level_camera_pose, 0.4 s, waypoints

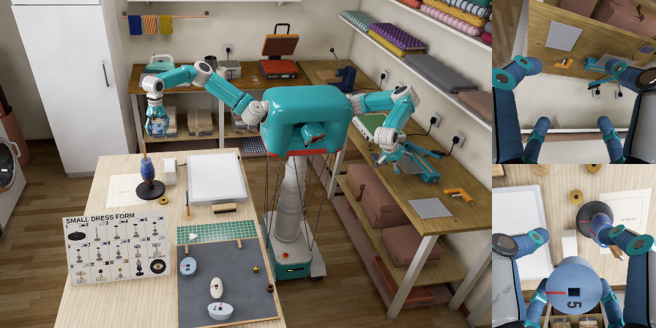R -362 872 1402, 1 100 -9, -77 7 64, 71, tips 0 -42 123, 41 0 123, 0 43 123, -43 0 123. L 675 881 1234, 55 77 33, -83 44 34, 84, tips 0 48 123, 49 0 123, 0 -49 123, -49 0 123. Base. Camera 1257, 2 60 80, 100 -4 0
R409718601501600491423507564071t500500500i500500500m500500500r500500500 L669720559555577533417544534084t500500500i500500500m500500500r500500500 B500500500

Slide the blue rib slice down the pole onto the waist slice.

R389731600501600497422503563057t500500499i500500499m500462487r538500487 L669720559555577533417544534085
